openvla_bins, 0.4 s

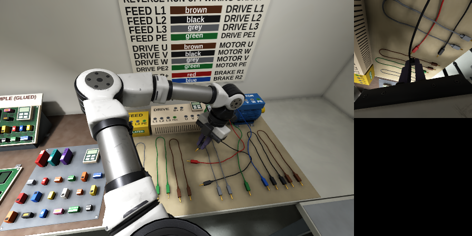R 97 103 615, -31 75 58, 64 62 -45, 11. Base. Head -6 43. Camera 608, 0 -73 -69

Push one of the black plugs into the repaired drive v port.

122 92 144 167 136 88 1 128 128 128 128 128
